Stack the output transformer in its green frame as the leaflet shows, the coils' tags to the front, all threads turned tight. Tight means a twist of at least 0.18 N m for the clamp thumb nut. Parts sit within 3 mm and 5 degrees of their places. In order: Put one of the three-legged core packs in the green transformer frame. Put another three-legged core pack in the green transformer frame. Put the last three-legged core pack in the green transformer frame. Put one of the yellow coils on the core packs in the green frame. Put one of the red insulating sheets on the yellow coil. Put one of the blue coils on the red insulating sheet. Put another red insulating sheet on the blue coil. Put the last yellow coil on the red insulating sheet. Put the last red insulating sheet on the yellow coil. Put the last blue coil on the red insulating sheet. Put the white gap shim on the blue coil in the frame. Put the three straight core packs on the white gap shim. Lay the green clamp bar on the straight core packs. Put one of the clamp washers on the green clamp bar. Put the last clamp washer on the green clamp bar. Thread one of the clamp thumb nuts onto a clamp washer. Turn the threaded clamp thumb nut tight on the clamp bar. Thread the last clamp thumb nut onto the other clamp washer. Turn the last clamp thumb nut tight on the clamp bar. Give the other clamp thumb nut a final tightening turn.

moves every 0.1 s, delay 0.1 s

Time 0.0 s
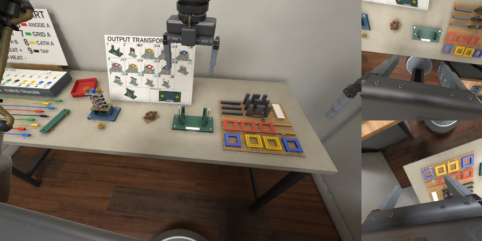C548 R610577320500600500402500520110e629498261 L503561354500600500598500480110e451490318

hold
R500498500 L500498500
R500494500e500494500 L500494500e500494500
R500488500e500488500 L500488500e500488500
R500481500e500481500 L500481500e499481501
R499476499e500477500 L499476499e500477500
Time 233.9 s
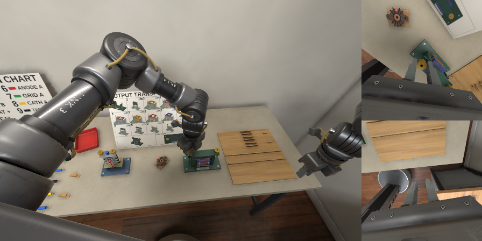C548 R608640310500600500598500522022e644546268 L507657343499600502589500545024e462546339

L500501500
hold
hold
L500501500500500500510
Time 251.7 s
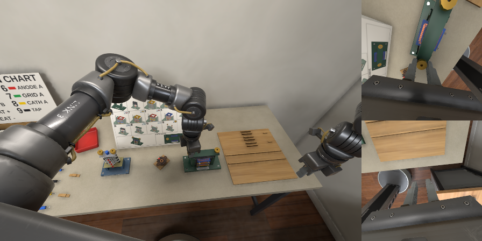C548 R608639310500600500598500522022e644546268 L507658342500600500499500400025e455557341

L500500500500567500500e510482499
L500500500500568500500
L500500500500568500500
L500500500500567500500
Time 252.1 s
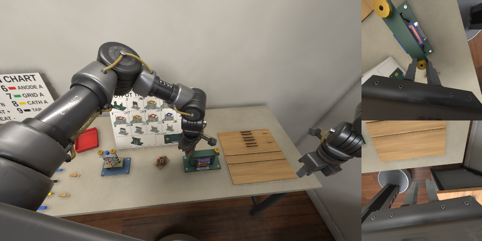C548 R608639310500600500598500522022e644546268 L507658342500600500421500438025e459551340

L500500500500567500500e507490498
L500500500500567500500e502496500
L500500500500568500500e499500501
L500500500500568500500e500501500
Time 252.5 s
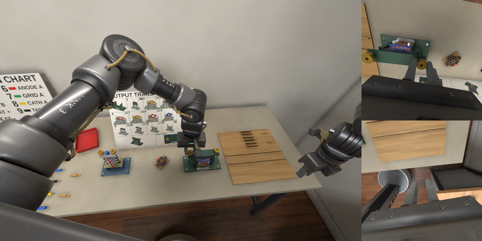C548 R608640310500600500598500522022e644546268 L507658342500600500402500522025e460549340

L500500500500568500500e499499501
L500500500500567499500e499500500
L500500500500567499500e499501500
L500500500500567500500e499500501
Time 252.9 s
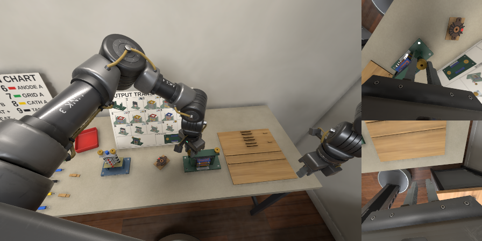C548 R608639310500600500598500522022e644546268 L507657342500600500456500590025e460548340

L500500500500568500500e501498500
L500500500500568500500e500501500
L500500500500568500500e500500500
L500500500500568500500e500499500
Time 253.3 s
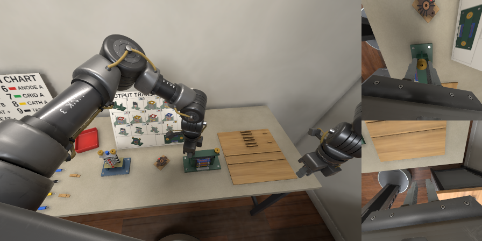C548 R608640310500600500598500522022e644546268 L507658342500600500542500591025e460549340

L500500500500568500500
L500500500500567500500
L500500500500563500500
L500500500500543500500
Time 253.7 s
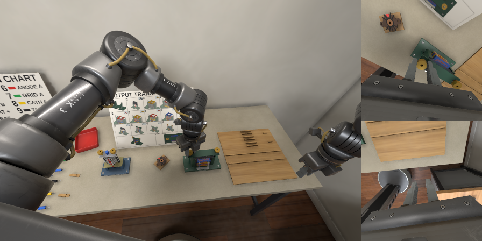C548 R608639310500600500598500522022e644546268 L507658342500600500597500524025e463544339

hold
hold
hold
L500500500500500500510
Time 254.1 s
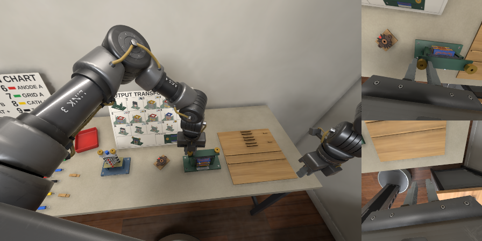C548 R608639310500600500598500522022e644546268 L507658342500600500600500498025e464543338

L500500500500500500507
hold
hold
L499500500500496500500
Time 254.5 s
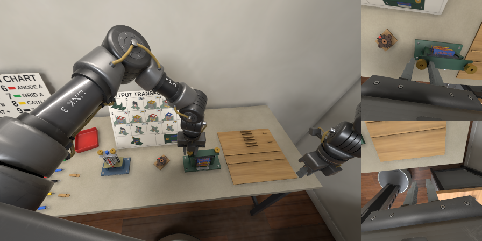C548 R608639310500600500598500522022e644546268 L507658342500600500600500498032e464543338

L499500500500477500500
L500500500500456500500
L500500500500442500500
L500500500500438500500
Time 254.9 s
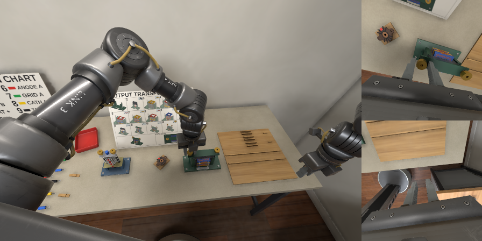C548 R608639310500600500598500522022e644546268 L507658342500600500594500534032e461547339

L500500500500438500500
L500500500500438500500
L500500500500438500500
L499500500500438500500
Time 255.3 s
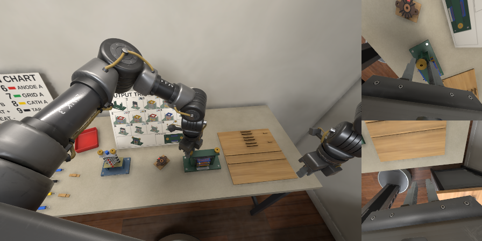C548 R608639310500600500598500522022e644546268 L507658342500600500539500592032e457553341

L499500500500437500500
L500500500500438500500e495514501
L500500500500438500500
L500500499500438500500
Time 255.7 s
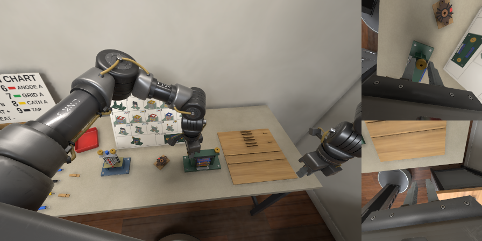C548 R608639310500600500598500522022e644546268 L507658342500600500459500591032e454559341

L500500499500437500500
L500500500500438500500
L500500500500438500500e499507499
L500500500500438501500e500502499
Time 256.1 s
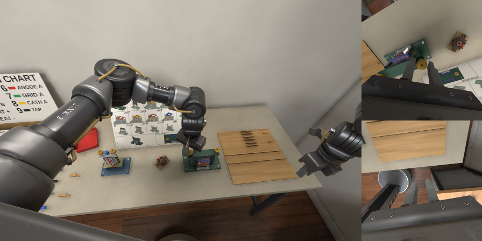C548 R608639310500600500598500522022e644546268 L507658342500600500405500532032e452564341

L500500500500438501500e503496500
L500501499500438500500e501501500
L500499500500438500500e499499500
L500499500500438500500e500500500
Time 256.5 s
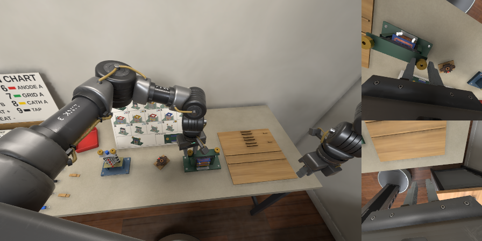C548 R607640310500600500598500522022e644546268 L507658342500600500412500452032e452564341

L499500500500438500500e501500500
L500500500500442500478e501500500
L500500500500460500500
hold
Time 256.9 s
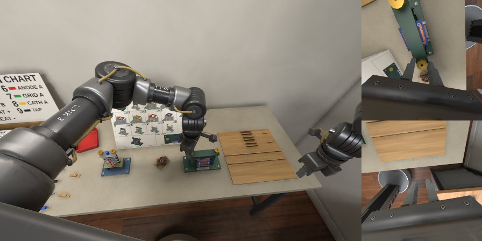C548 R608640310500600500598500522022e644546268 L507658342500600500472500404032e452565341

hold
hold
L500499500500500500500
L500499500500504500500
L500499500500523500500
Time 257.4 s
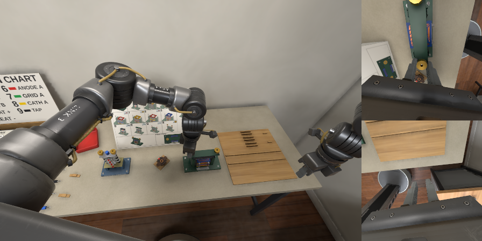C548 R608640310500600500598500522022e644546268 L507658342500600500479500402025e452565341

L500499500500544500500
L500499500500558500500e507484501
L500499500500562500500
L500499500500563500500
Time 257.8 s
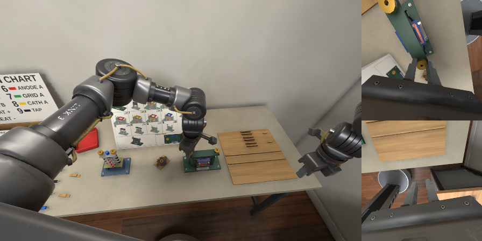C548 R608639310500600500598500522022e644546268 L507658342500600500429500429025e454559341

L500499500500562500500e508483499
L500499500500562500500
L500499500500562500500
L500499500500562500500
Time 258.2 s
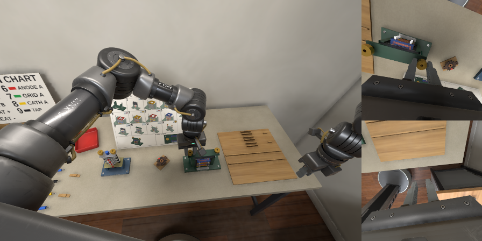C548 R608640310500600500598500522022e644546268 L507659342500600500400500505025e457554341

L500499500500562500500e510481498
L500499500500562500500
L500499500500563500500e506491498
L500499500500563500500e500499500
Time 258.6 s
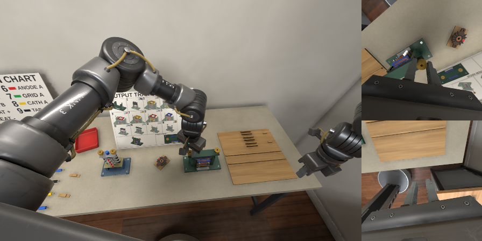C548 R608640310500600500598500522022e644546268 L507658342500600500435500576025e461548340

L500499500500563500500e500500500
L500499500500563499500e499500500
L499499500500563499500e499498500
L499500500500563500500e500499500
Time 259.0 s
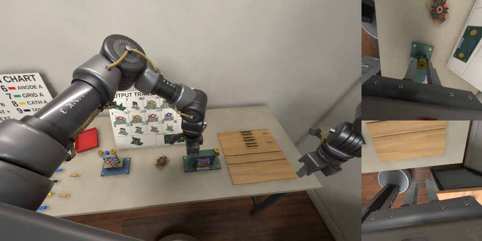C548 R608640310500600500598500522022e644546268 L507658342500600500512500599025e460549340

L499500500500564500500e499502500
L500500500500564500500
L500500500500563500500
L500500500500564500500
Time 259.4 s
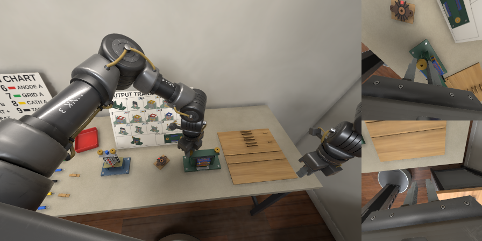C548 R608639310500600500598500522022e644545268 L507657342500600500581500558026e461546339

L500500500500559500500
L500499500500540500500
L500499500500519500500
hold
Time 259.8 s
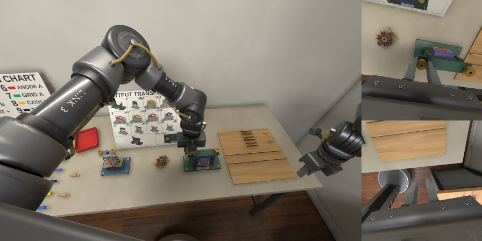C548 R608639310500600500598500522022e644546268 L507657342500600500600500497025e464543338

hold
L500499500500500500500
L500499500500500500512
hold
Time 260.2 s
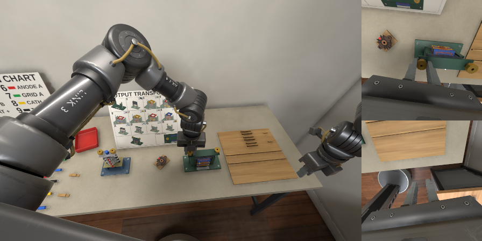C548 R608639310500600500598500522022e644546268 L507657342500600500600500495024e464543338

hold
hold
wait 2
L501486500500493500500
L503472500500483500500
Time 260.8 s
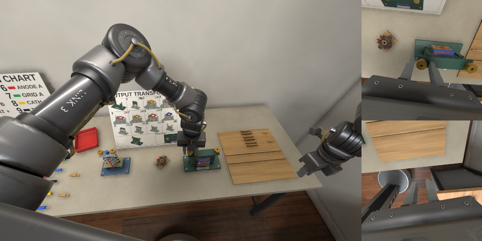C548 R608639310500600500598500522022e644546268 L507657342500600500600500496037e464542338

L507467501500468500500
L510473500500456500500
L512480501500448500500
L513485502500444500500
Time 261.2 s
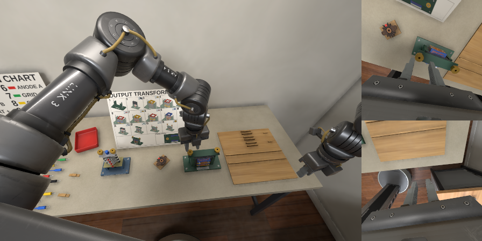C548 R608639310500600500598500522022e644546268 L510646342500600500592500540037e462537338

L513491502500444500500
L513494501500443500500
L513497500500444500500
L513499501500444500500
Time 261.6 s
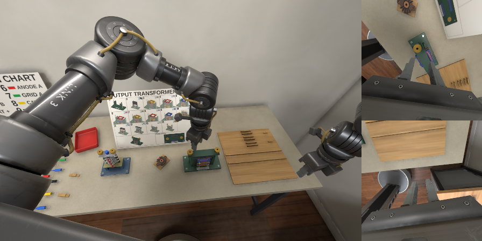C548 R608639310500600500598500522022e644546268 L515642343500600500541500591037e463541338

L513502501500444500500
L513503501500444500500
L513504501500444500500
L512505501500445500500e510514498
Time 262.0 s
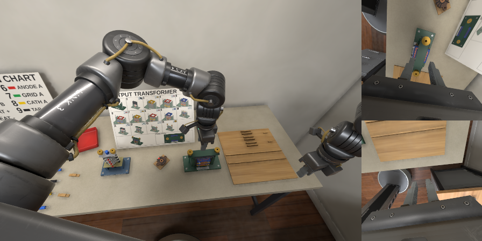C548 R608639310500600500598500522022e644546268 L520643343500600500468500595037e466548338

L512506501500444500500e512509496
L512506501500444500500e512509496
L513507501500444500500e513507494
L513506501500444500500e513509495
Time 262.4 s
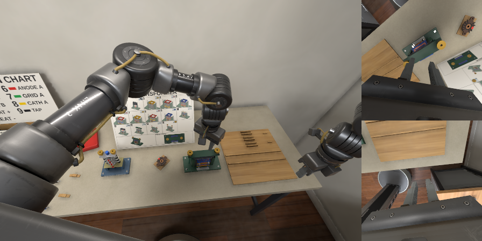C548 R608640310500600500598500522022e644546268 L525646344500600500412500548037e470553336

L513507502500444500500e515508495
L513508501500443500500e514512494
L513507501500444500500e515511494
L513506500500444500500e513509493
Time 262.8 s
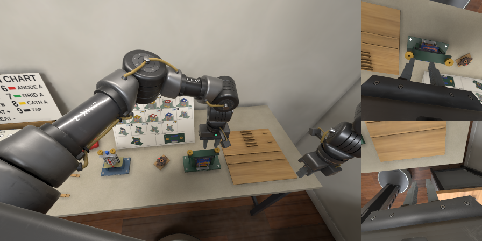C548 R608639310500600500598500522022e644546268 L530649344500600499403500476037e476556334

L512507501500444500500e513509493
L512507501500444501500e514507490
L512506502500445501500e515510490
L511506501501449500500e513506492
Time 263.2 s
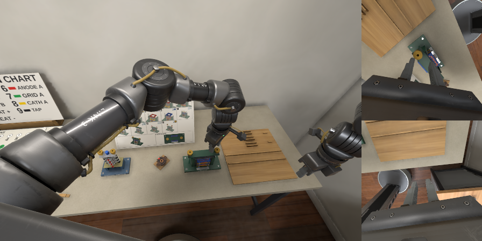C548 R608640310500600500598500522022e644546268 L535651345500600499445499417037e481560330

L509506500501461500500e509505493
L506504500500476500500
L502502500500489500500
hold
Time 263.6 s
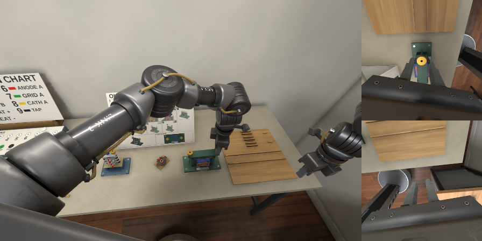C548 R608639310500600500598500522022e644546268 L538653345500600500488500401037e484562328

hold
hold
L500502500
L500505500
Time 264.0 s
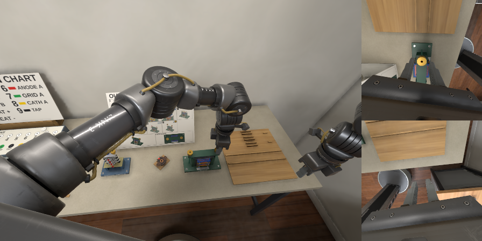C548 R608639310500600500598500522022e644546268 L538653345500600500489500401037e484562329

L500510500
L500514500
L499511500
hold
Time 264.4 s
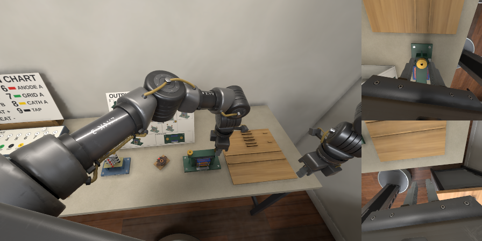C548 R608639310500600500598500522022e644546268 L538658345500600500489500401037e485565327

hold
L500500500
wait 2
L500500500500494500496
L500500500500488500474
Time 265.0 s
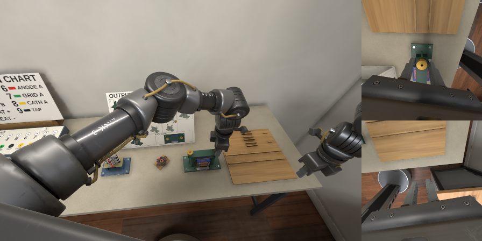C548 R608639310500600500598500522022e644546268 L538658345500600500489500401037e485565327

L499500500500489500500
L499500500500494500500
hold
L499500500500503500500
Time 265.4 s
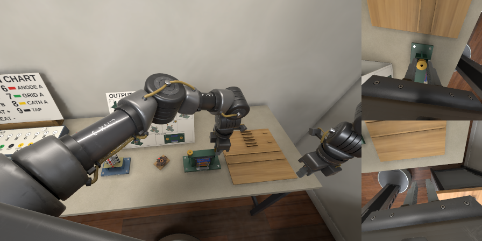C548 R608639310500600500598500522022e644546268 L538658345500600500501500400025e485566328

L499500500500523500500
L500500500500545500500
L500500500500559500500
L500500500500562500500
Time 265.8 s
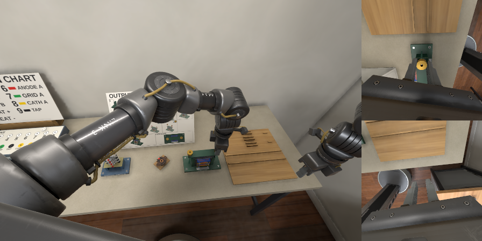C548 R608639310500600500598500522022e644546268 L538658345500600500465500406025e486563328

L500500500500562500500
L499500500500562500500e503492500
L499499500500563500500e500497500
L500499500500562500500
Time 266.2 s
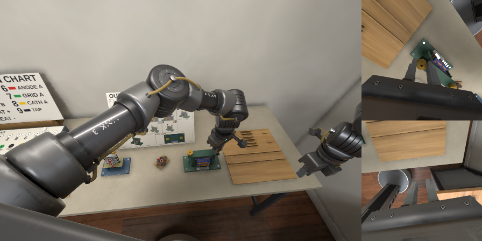C548 R608639310500600500598500522022e644546268 L538658345500600500408500462025e486560327

L500499500500562500500e501498499
L500499500500562500500e501500499
L500499500500563499500e498502502
L500499500500563499500e499500502
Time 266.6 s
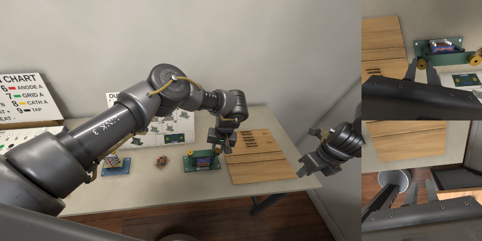C548 R608639310500600500598500522022e644546268 L538658345499600500409500541025e487560327

L500499500500562499500e500500502
L500499500500563500500e500500499
L499499500500563500500e499500500
L499499500500564500500e499499500
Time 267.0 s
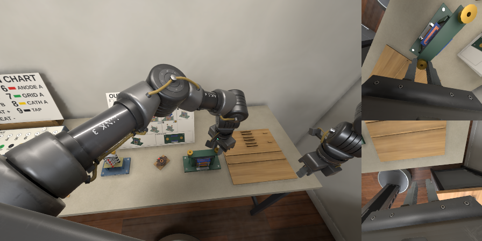C548 R608639310500600500598500522022e644546268 L538658345500600500467500595026e487560327

L499500500500563500500e499499500
L500500500500563500500e499500499
L500500500500563500500e501500500
L500500500500563500500
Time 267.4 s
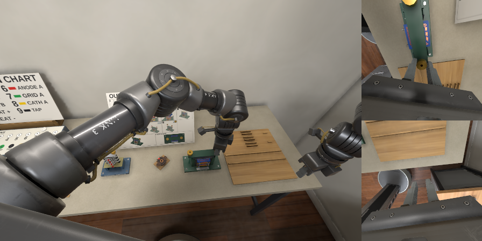C548 R608640310500600500598500522022e644546268 L538658345500600500548500588025e487560327

L500500500500563500500
L500500500500560500500
L500500500499540500500e503493498
hold
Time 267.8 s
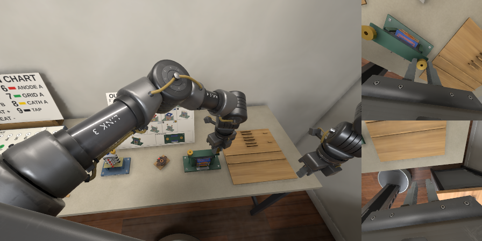C548 R608639310500600500598500522022e644546268 L538658345500600500596500529026e488555327

hold
hold
hold
L500500500500500500511
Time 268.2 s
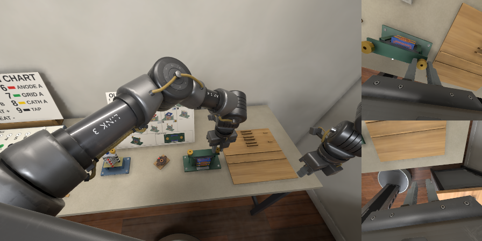C548 R608638310500600500598500522022e644545268 L538657345500600499598500521025e488555327

hold
hold
hold
L499494500
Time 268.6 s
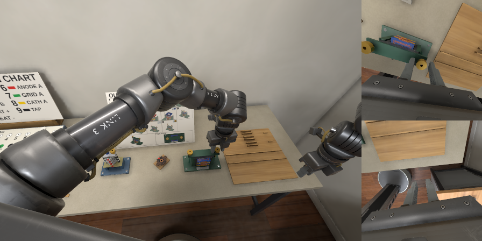C548 R608639310500600500598500522022e644545268 L538657345500600499598500521036e488555326

L498483499
L489475498501499500534
L474474494500498500500
L458476490500496500500
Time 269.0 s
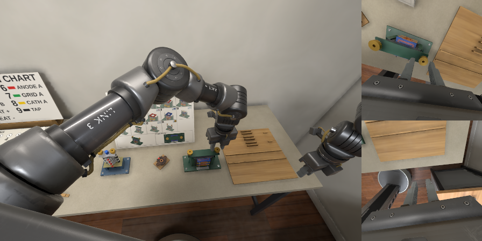C548 R607639310500600500598500522022e644545268 L534650344500600500598500522049e482548330

L447479488500495500500
L442482486500495500500
L441485485499495500500
L441487485499494500500
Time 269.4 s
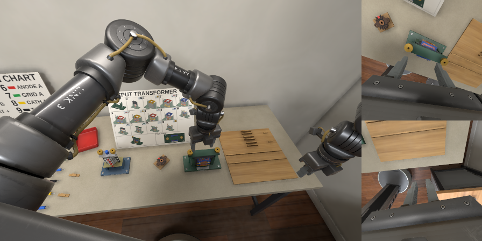C548 R608639310500600500598500522022e644545268 L514642339500600500596500528070e462539338

L441489485499494500500
L440492485499494500500
L441494486499494501500
L451496488500495501500
